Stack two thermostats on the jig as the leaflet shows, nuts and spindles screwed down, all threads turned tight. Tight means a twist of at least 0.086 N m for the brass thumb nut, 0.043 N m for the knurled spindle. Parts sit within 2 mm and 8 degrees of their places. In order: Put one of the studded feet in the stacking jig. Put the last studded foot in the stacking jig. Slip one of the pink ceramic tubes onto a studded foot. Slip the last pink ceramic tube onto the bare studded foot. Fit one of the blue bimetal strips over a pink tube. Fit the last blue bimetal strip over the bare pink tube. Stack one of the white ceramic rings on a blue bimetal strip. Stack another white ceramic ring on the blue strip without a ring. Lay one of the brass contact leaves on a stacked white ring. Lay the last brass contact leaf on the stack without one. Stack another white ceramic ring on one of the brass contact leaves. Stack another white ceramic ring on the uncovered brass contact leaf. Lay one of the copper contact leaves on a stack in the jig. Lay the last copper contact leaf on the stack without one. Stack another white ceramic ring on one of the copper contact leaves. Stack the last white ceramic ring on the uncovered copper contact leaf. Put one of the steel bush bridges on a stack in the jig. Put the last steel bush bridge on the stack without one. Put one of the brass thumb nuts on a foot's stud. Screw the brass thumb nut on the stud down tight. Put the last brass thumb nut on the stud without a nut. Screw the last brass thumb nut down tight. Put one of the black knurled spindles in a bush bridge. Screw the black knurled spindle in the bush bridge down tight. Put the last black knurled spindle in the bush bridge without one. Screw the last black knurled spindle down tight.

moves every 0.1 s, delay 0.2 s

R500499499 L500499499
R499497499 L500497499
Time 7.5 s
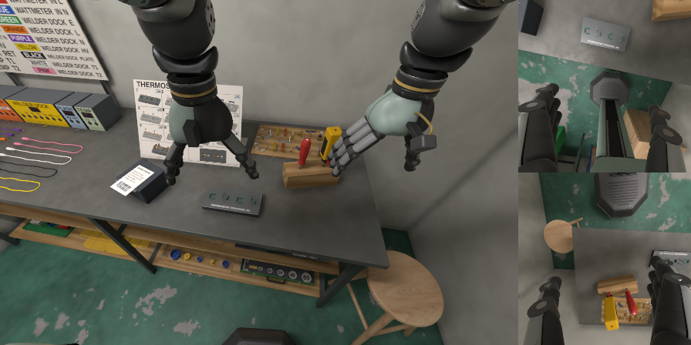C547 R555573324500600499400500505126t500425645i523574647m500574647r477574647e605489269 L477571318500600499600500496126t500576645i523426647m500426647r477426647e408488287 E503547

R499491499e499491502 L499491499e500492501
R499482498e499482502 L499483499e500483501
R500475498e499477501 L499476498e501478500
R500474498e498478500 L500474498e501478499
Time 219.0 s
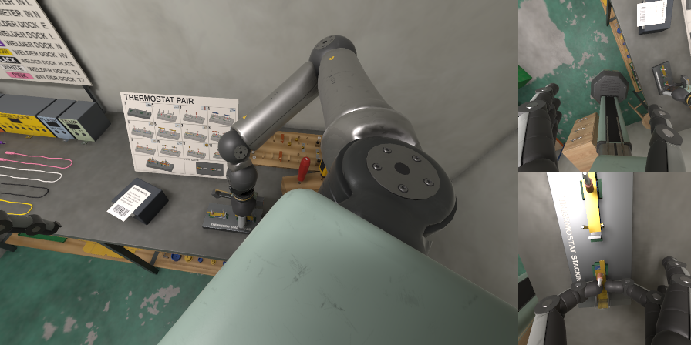C552 R488661328499600500514500599001t500489628i523588640m500507630r477587640e539553368 L415568264501600499561500579126t500576645i523426647m500426647r477426647e402485190 E448552

Rt500492502r500509492
Rt500493501
Rt500496500
Rt500499500
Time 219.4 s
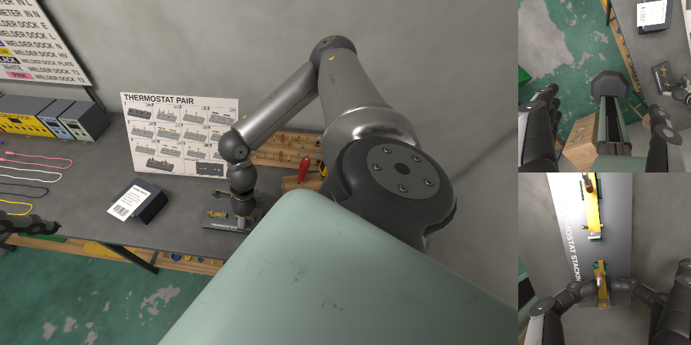C552 R488661328499600500514500599017t500482629i523602630m500516631r477601630e539553368 L415568264501600499561500579126t500576645i523426647m500426647r477426647e402485189 E448552

Rt500501500
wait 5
R500500499
hold
hold
hold
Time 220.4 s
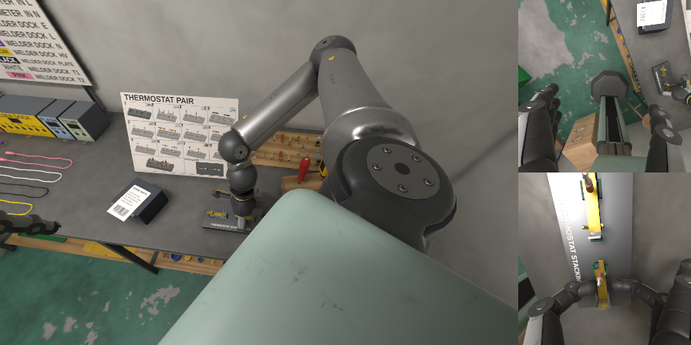C552 R488661328499600500514500599019t500481629i523603629m500517631r477602629e539553368 L415568264501600499561500579126t500576645i523426647m500426647r477426647e402485189 E448552

R500496499t500501499m500498499
R501491499t500503499i500498502m500495498r500499502
R501482500t500501499i500499500m500499499r500500501
R503476504t500501500m500501500
R510481520i500502498m500502501
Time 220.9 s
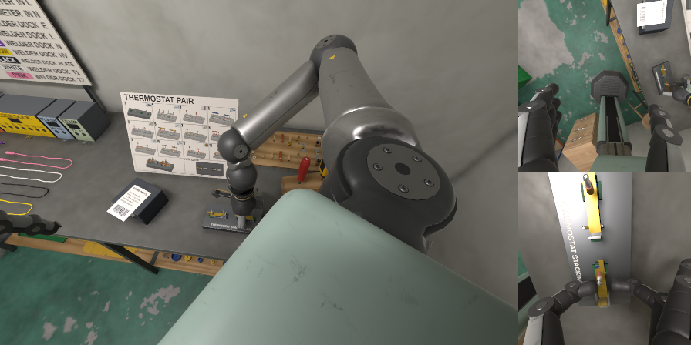C552 R488660328499600500514500599016t500481629i523602629m500515630r477603629e540552368 L415568264501600499561500579126t500576645i523426647m500426647r477426647e403485189 E448552

R517490538i500502498
R520496551
R521499556500502500500r500501499
R517499553500511500500
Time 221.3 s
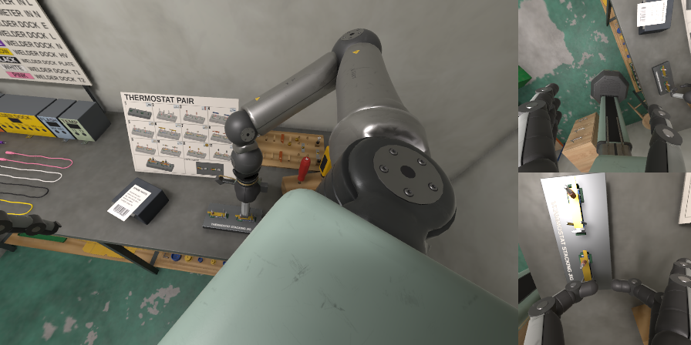C552 R492652337499600500514500599016t500482629i523599632m500516630r477602630e553550366 L415568264501600499561500579126t500576645i523426647m500426647r477426647e403485190 E448552

R512499544501522500500i500503498
R508499536501534499500
R506499528501542499500i500504496e501498500
R505498526501545499500e498497501
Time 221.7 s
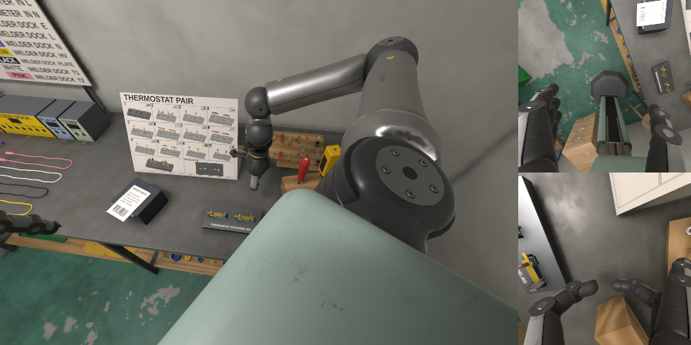C552 R499652360498600500530501595016t500482629i523598633m500516630r477601630e567551360 L415568264501600499561500579126t500576645i523426647m500426647r477426647e402485189 E448552

R505499527501546500500e497498502
R504499527501546500500e495499503
R504499526500545499500e493498503
R503499527500546499500e490498504
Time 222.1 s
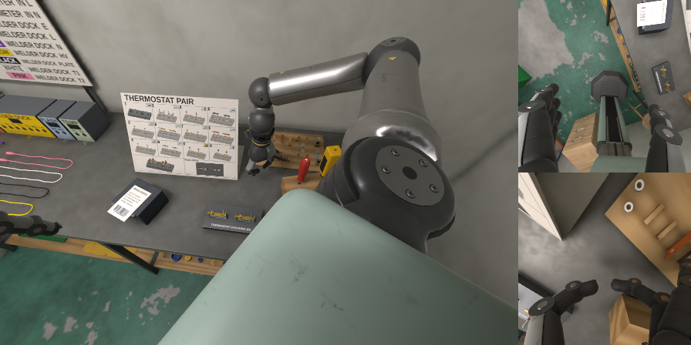C552 R502653372500600501582500557016t500482629i523602630m500516630r477601630e567551360 L415568264501600499561500579126t500576645i523426647m500426647r477426647e402485189 E448552

R502498527500546499500
R501498526500545500500
R501499527500546500500
R501499526500545500500
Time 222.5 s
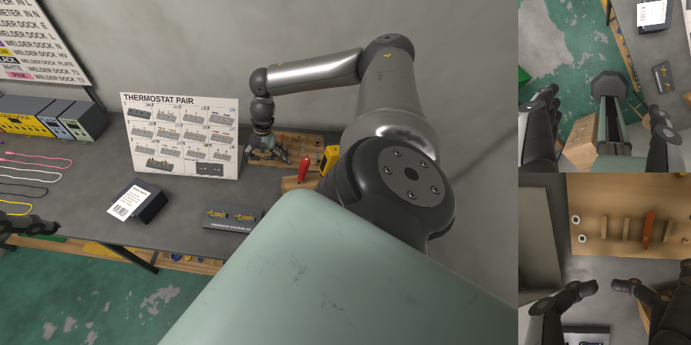C552 R503652384502600500600498491016t500482629i523602629m500516630r477601630e564550362 L415568264501600499561500579126t500576645i523426647m500426647r477426647e402485189 E448552

R501498528499543500500
R499498539499532500500
R497499551500521500500e462497509
R494500556501510500500
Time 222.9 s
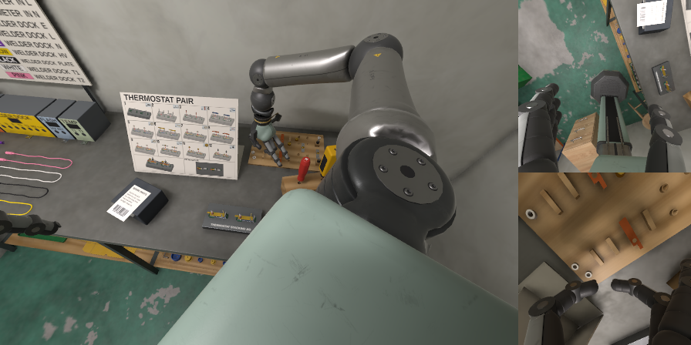C552 R503652397502600497572497431016t500482629i523602629m500516630r477601630e559551363 L415568264501600499561500579126t500576645i523426647m500426647r477426647e402485189 E448552

R493500555
R493507547
R494513535
R497517520
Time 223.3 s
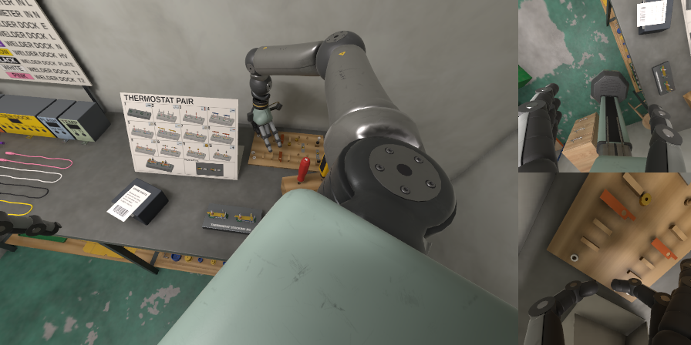C552 R501653421501600496557496418016t500482629i523602629m500516630r477601630e539551367 L415568264501600499561500579126t500576645i523426647m500426647r477426647e402485189 E448552

R499517508e473519497
R501511501
R501504499
hold
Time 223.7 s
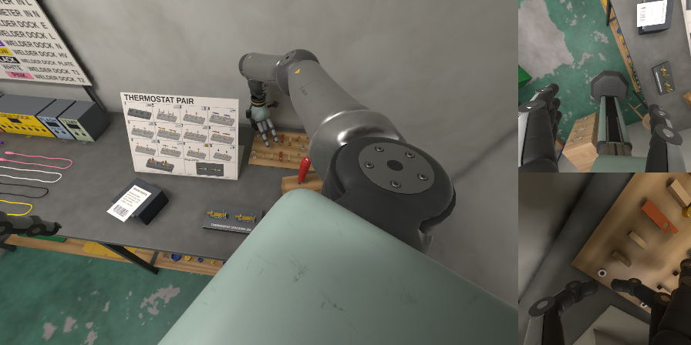C552 R499660431501600497557497418016t500482629i523602629m500516630r477601630e521560366 L415568264501600499561500579126t500576645i523426647m500426647r477426647e403485189 E448552

hold
hold
hold
hold
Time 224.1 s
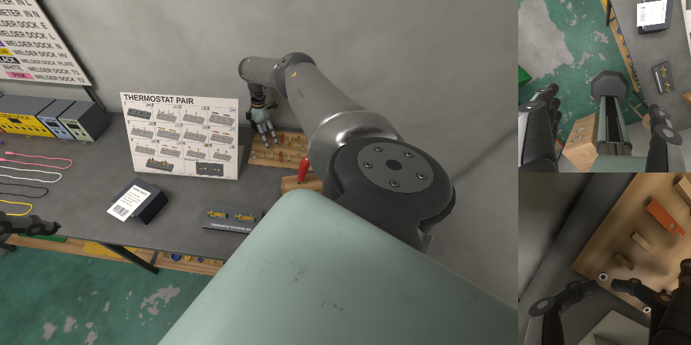C552 R499661432501600497557497418016t500482629i523602629m500516630r477601630e520561366 L415568264501600499561500579126t500576645i523426647m500426647r477426647e402485189 E448552

R501497497
hold
R501498497
hold
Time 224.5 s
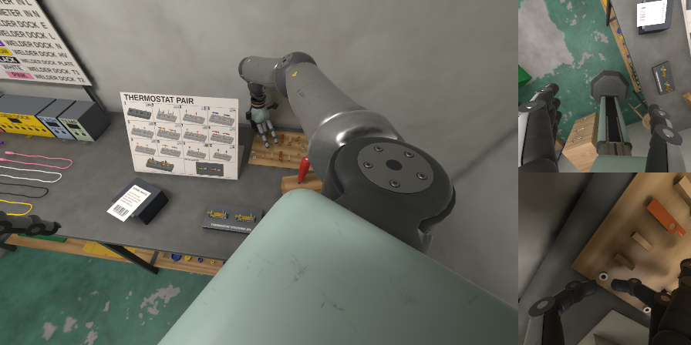C552 R499661432501600497557497418016t500482629i523602629m500516630r477601630e521560366 L415568264501600499561500579126t500576645i523426647m500426647r477426647e403485189 E448552

hold
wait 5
R500500498
R500502499500499499500
hold
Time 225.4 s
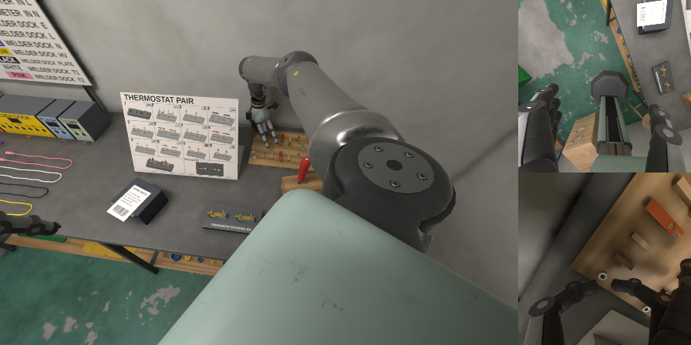C552 R499661431501600497557497418016t500482629i523602629m500516630r477601630e521560366 L415568264501600499561500579126t500576645i523426647m500426647r477426647e402485189 E448552

R500501498
R501502498
R501504497
R501505497
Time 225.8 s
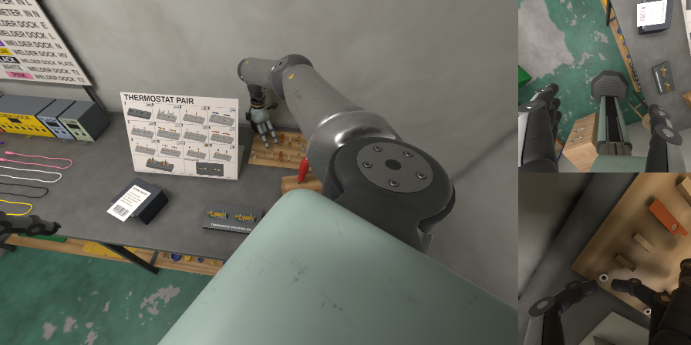C552 R499662432502600497558496418016t500482629i523602629m500516630r477601630e519562366 L415568264501600499561500579126t500576645i523426647m500426647r477426647e403485189 E448552

R500505498
R500503498
R501502498
R501500498
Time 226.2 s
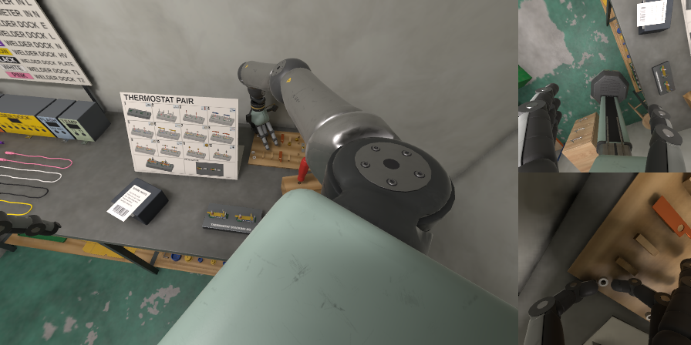C552 R499665432502600497558496418016t500482629i523602629m500516630r477601630e517564365 L415568264501600499561500579126t500576645i523426647m500426647r477426647e402485189 E448552

hold
hold
Rt500503500m500497500
Rt500505500m500495500
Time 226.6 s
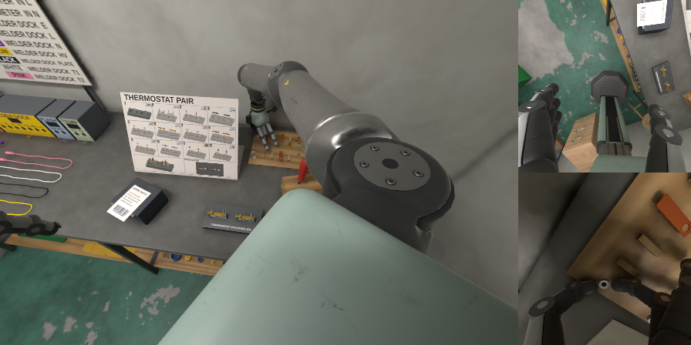C552 R499666432502600497558496418016t500482629i523602629m500516630r477601630e517565365 L415568264501600499561500579126t500576645i523426647m500426647r477426647e402485189 E448552

Rm500495500
Rt500504500m500495500
Rt500500499i500500501m500498499r500501499
Rt500501498i500496503m500496497r500498501
Ri500494505r500496503
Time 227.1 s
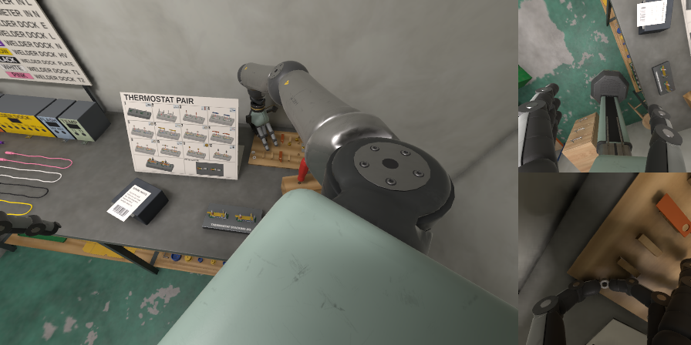C552 R499666432502600497558496418009t500486629i523602629m500513631r477601630e517565365 L415568264501600499561500579126t500576645i523426647m500426647r477426647e403485189 E448552

Rt500502499i500494505m500496498r500496503
Ri500494504r500498501
Ri500494505
Ri500494504m500497499r500500499
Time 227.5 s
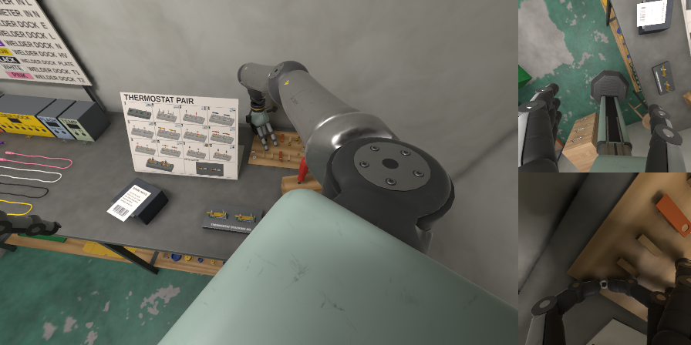C552 R499666432502600497558496418008t500486628i523597633m500511630r477595636e517565365 L415568264501600499561500579126t500576645i523426647m500426647r477426647e403485189 E448552

R500497498i500494504
R500494498
R500486498t500502499i500495503r500502499
R501476497500500500500
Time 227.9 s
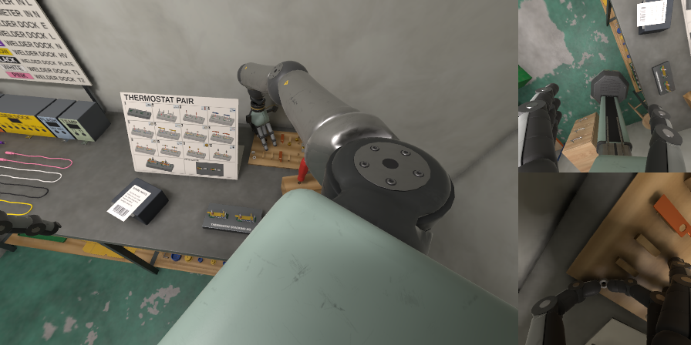C552 R499665432503600497558496418007t500486628i523591638m500511630r477592638e517564365 L415568264501600499561500579126t500576645i523426647m500426647r477426647e402485189 E448552

R505469490500494500500
R510468478500483500500e546473506
R513470468500473500500e556477500
R514480460500465500500
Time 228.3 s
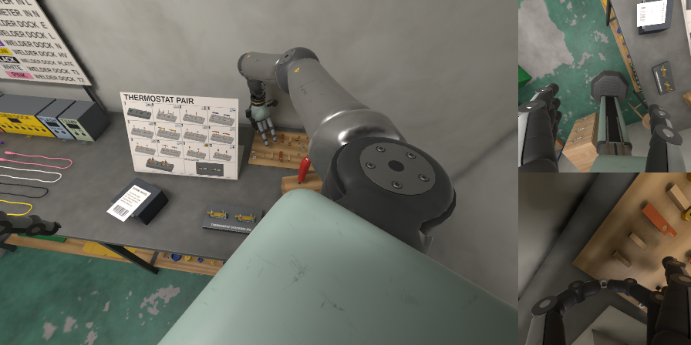C552 R500657430503600497561496421007t500486628i523587640m500511630r477592638e524556367 L415568264501600499561500579126t500576645i523426647m500426647r477426647e403485189 E448552

R515491453500459500500
R513497447499455499500
R511499444499453499500
R507499441499451500500
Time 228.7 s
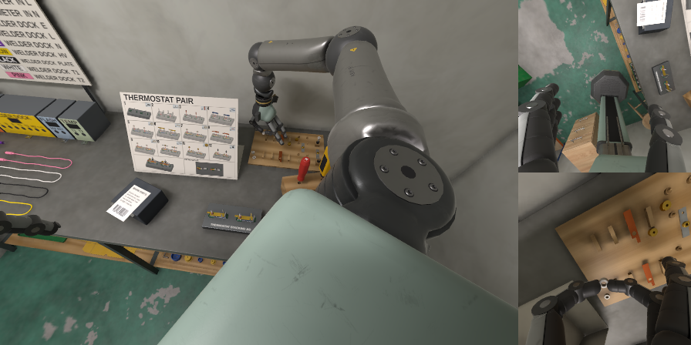C552 R506648415503600499592497460007t500486628i523587641m500511630r477592638e550548366 L415567264501600499561500579126t500576645i523426647m500426647r477426647e402485189 E448552

R503499441499452500500
R497499440500450500500
R492499442500451500500
R485500443499451499500
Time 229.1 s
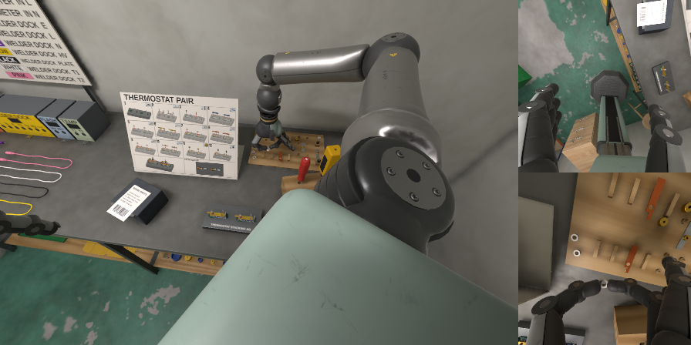C552 R509648390503600502595496531007t500486628i523587641m500511630r477592638e568550360 L415568264501600499561500579126t500576645i523426647m500426647r477426647e402485189 E448552

R479500445499452499500
R472499448499455500500e476494510
R467499450499461500500e463490514
R458499451500475500500
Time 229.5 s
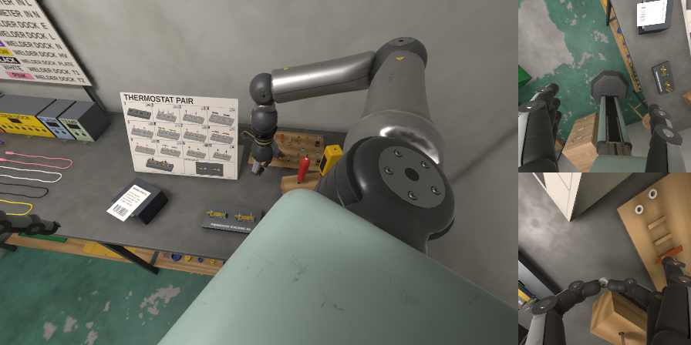C552 R503648366502600504549496587007t500486628i523587641m500511630r477592638e569551360 L415568264501600499561500579126t500576645i523426647m500426647r477426647e402485189 E448552

R453499454
R449499457e423489511
R448499462e426489505
R453499469e437494499
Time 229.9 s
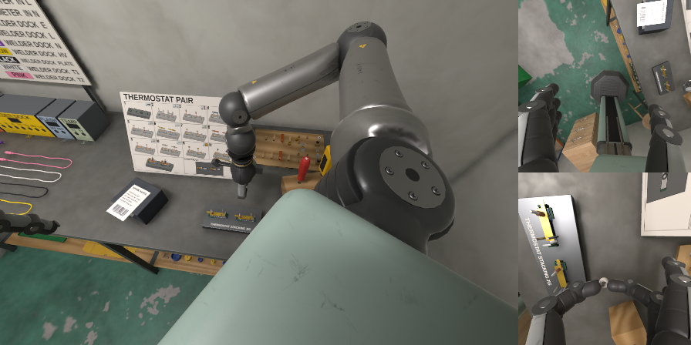C552 R486648346501600504513496599007t500486628i523587641m500511630r477592638e547546366 L415567264501600499561500579126t500576645i523426647m500426647r477426647e402485189 E448552

R461500476499500501500e449499494
R472505484
R484510491
R494509496
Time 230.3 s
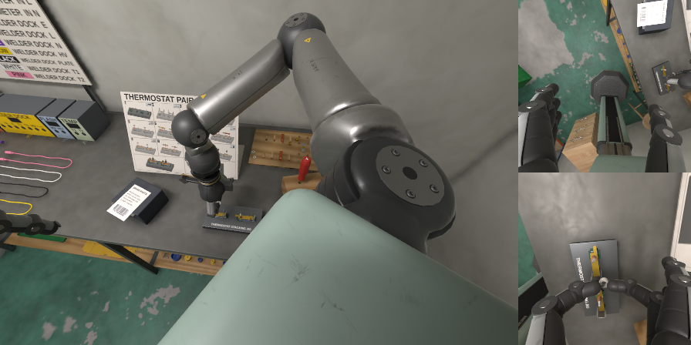C552 R466648332501600504514496599007t500486628i523587641m500511630r477592638e519543367 L415567264501600499561500579126t500576645i523426647m500426647r477426647e403485189 E448552

R498505499
hold
hold
hold
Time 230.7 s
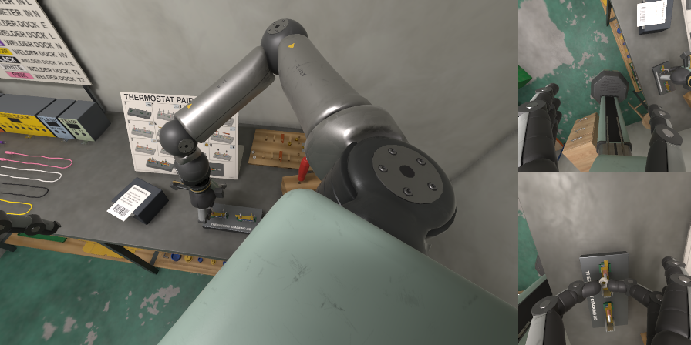C552 R461652330500600503513497599007t500486628i523587641m500511630r477592638e513545365 L415567264501600499561500579126t500576645i523426647m500426647r477426647e403485189 E448552

hold
hold
R501500500
hold
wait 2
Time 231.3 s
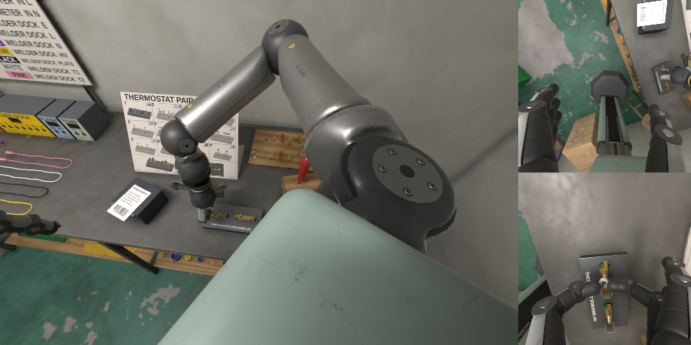C552 R461652330500600503513497599007t500486628i523587641m500511630r477592638e513545366 L415567264501600499561500579126t500576645i523426647m500426647r477426647e403485189 E448552

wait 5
R501499500
R501500501
R501502501
R501504500501500499500
R501505499
R501505499500500500500
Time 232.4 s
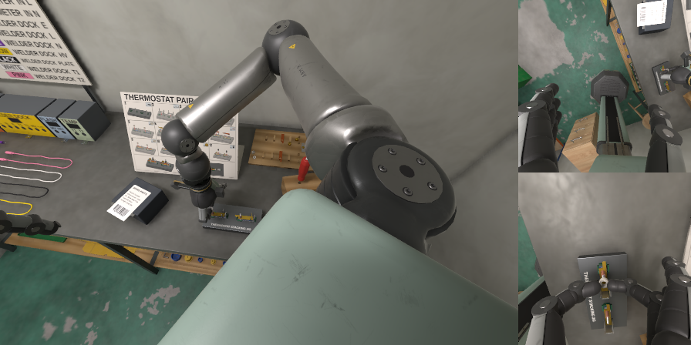C552 R461653331500600503513497599007t500486628i523587641m500511630r477592638e513546366 L415567264501600499561500579126t500576645i523426647m500426647r477426647e403485189 E448552

R501504499
R500504499
R500504499
hold
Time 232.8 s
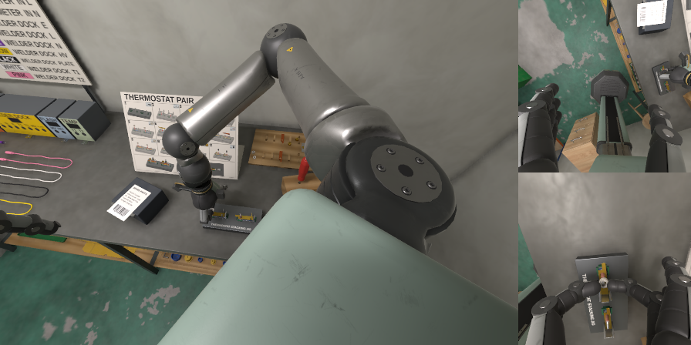C552 R461655331501600503513496599007t500486628i523587641m500511630r477592638e512547366 L415568264501600499561500579126t500576645i523426647m500426647r477426647e403485189 E448552

R500501499
hold
R501502499
R501504499
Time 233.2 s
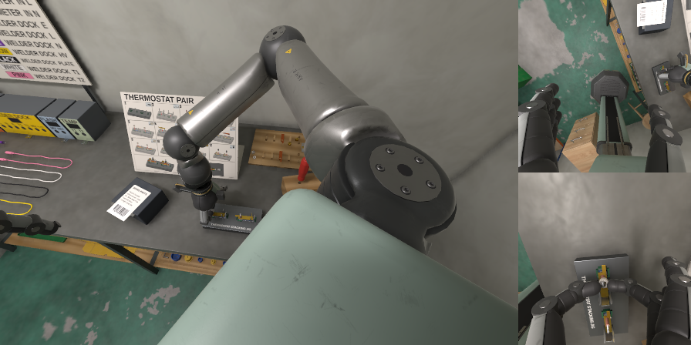C552 R461656331501600504513496599007t500486628i523587641m500511630r477592638e512548366 L415567264501600499561500579126t500576645i523426647m500426647r477426647e403485189 E448552

R500499499
R501497499
hold
hold
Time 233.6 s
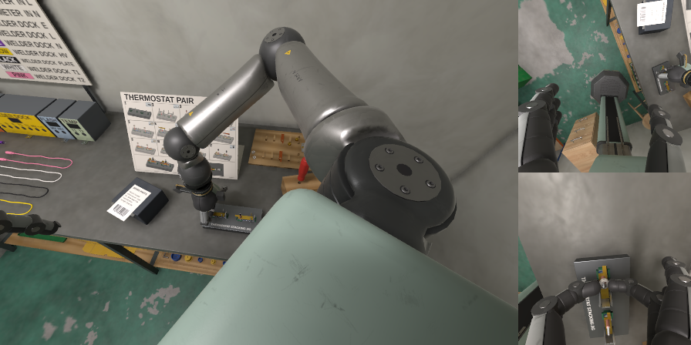C552 R461657331501600504513496599008t500486628i523587641m500512630r477592638e512548366 L415568264501600499561500579126t500576645i523426647m500426647r477426647e403485189 E448552

R500499499
hold
hold
R501499499
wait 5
R500498499
R500498499503500500500
R501499498507500501500
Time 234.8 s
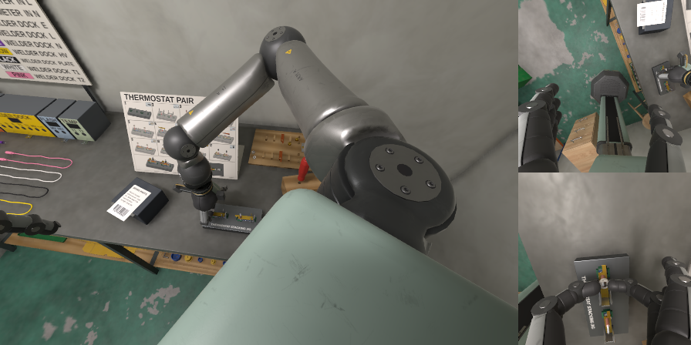C552 R461657331501600504513496599008t500486628i523587641m500511630r477592638e512548366 L415567264501600499561500579126t500576645i523426647m500426647r477426647e403485189 E448552

R501499497509500501500
R500499497509500501500
R500499498510500501500
R500500498510500501500
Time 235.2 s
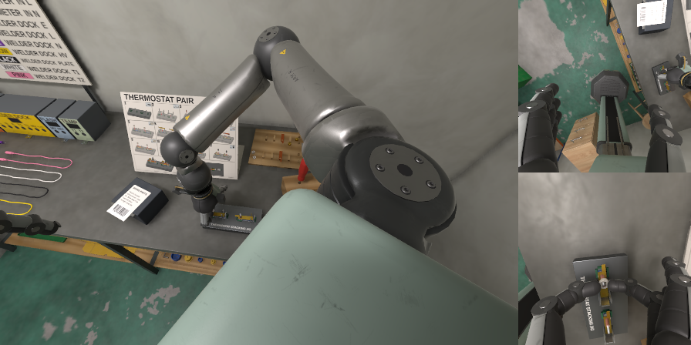C552 R461656331500599512514488598008t500486628i523587641m500511630r477592638e508548364 L415567264501600499561500579126t500576645i523426647m500426647r477426647e403485189 E448552

R500500499506500501500
R501500499
R501501499
R501502499
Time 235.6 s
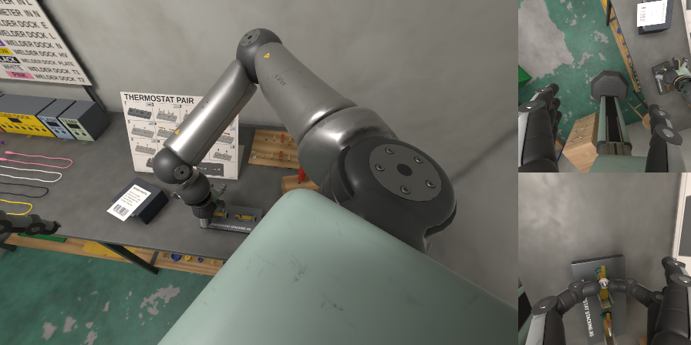C552 R461656331498597524514477596008t500486628i523587641m500511630r477592638e500548362 L415568264501600499561500579126t500576645i523426647m500426647r477426647e403485190 E448552

R500503499
R500499499
hold
hold
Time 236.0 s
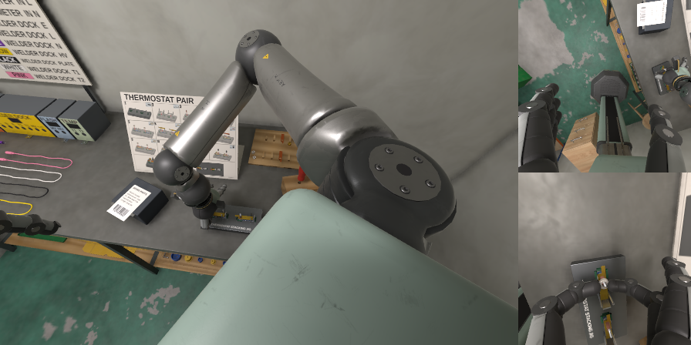C552 R461657331498597524514476596008t500486628i523587641m500511629r477592638e500549362 L415567264501600499561500579126t500576645i523426647m500426647r477426647e403485189 E448552

hold
hold
hold
hold
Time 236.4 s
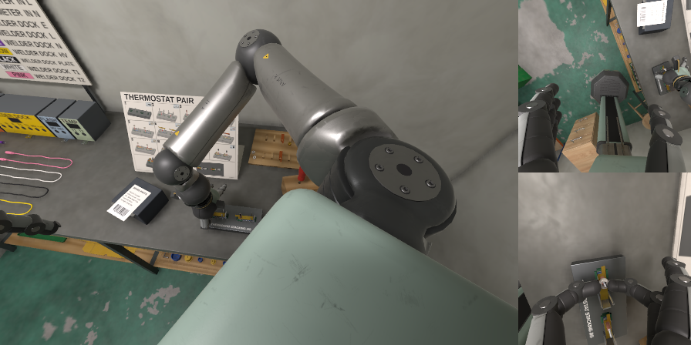C552 R461657331498597524514477596008t500486628i523587641m500511630r477592638e500548362 L415568264501600499561500579126t500576645i523426647m500426647r477426647e403485189 E448552

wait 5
R501499499
R501498500
R501498500498500501500
R501499500495499502500
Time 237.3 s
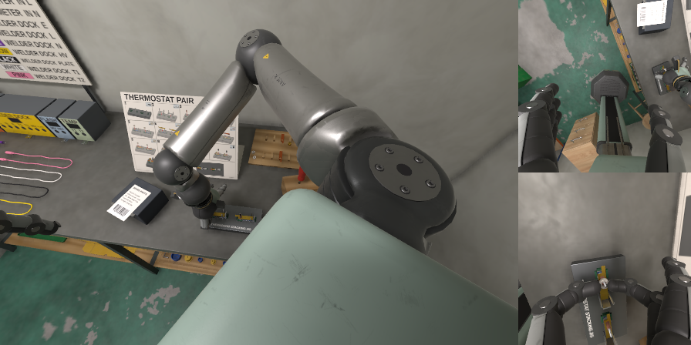C552 R461657331498597524514477596008t500486628i523587641m500511630r477592638e500548362 L415568264501600499561500579126t500576645i523426647m500426647r477426647e403485189 E448552

R502499500494499503500
R502499500495500503500
R501500500497500502500
R500501500
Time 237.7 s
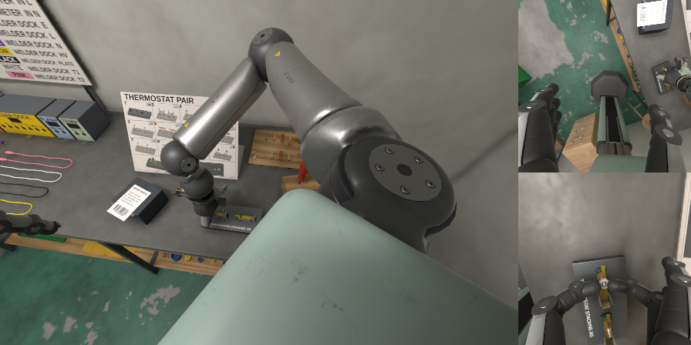C552 R461656331495598517514483598008t500486628i523587641m500511630r477592638e506548364 L415567264501600499561500579126t500576645i523426647m500426647r477426647e403485189 E448552

R500501499
R500502499
R501504499
R501498499
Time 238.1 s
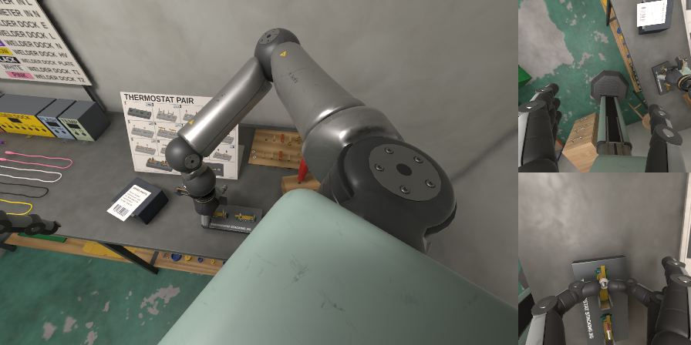C552 R461657331494599516514485598008t500486628i523587641m500511630r477592638e509549365 L415568264501600499561500579126t500576645i523426647m500426647r477426647e403485189 E448552

hold
R500497499
Rt500502500
hold
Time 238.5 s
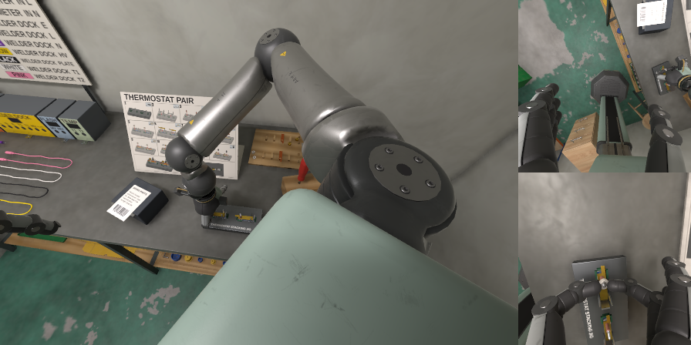C552 R461657331494599516514485598007t500486628i523587641m500511630r477592638e509549365 L415567264501600499561500579126t500576645i523426647m500426647r477426647e403485189 E448552

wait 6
Rm500496498
R501498499
R501498499501500500500
R500498499504500498500
R500499498507500497500
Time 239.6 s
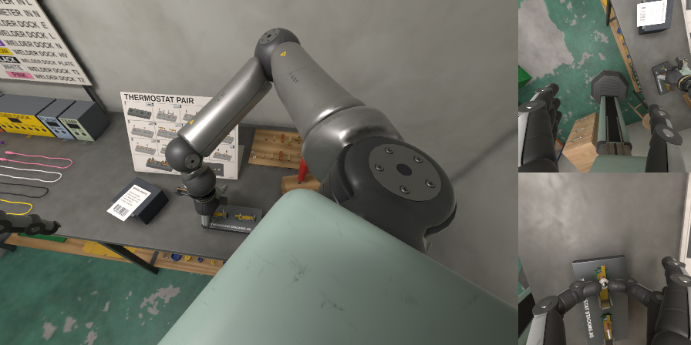C552 R461656331494599516514485598007t500487628i523587641m500511631r477592638e509549365 L415567264501600499561500579126t500576645i523426647m500426647r477426647e403485189 E448552

R499499498509501497500
R500499497509501496500e465495486
R500500497509500496500e463491483
R500500498509500497500e464492481
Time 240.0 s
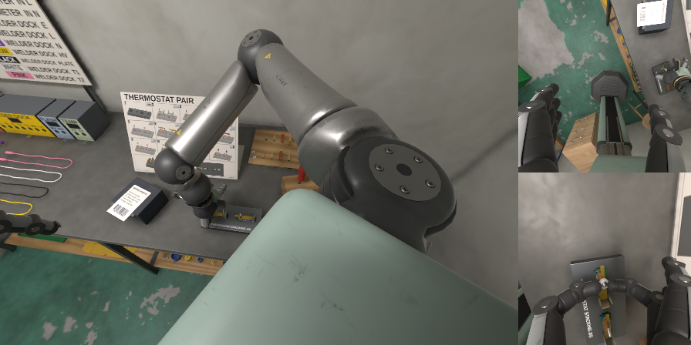C552 R461656331498597526514475596007t500487628i523587641m500511631r477592638e501549362 L415568264501600499561500579126t500576645i523426647m500426647r477426647e403485189 E448552

R501500498509501496500
R501500499499500500500 L501500499
R501501500
hold
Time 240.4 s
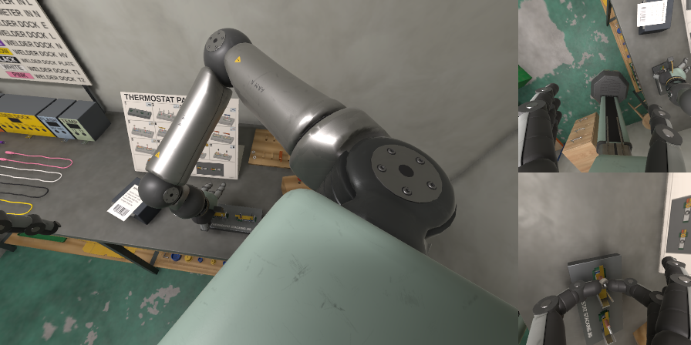C552 R461657331503593537512463592007t500487628i523587641m500511631r477592638e486546355 L415568264501600499561500579126t500576645i523426647m500426647r477426647e403485190 E448552

hold
hold
L500499498
hold
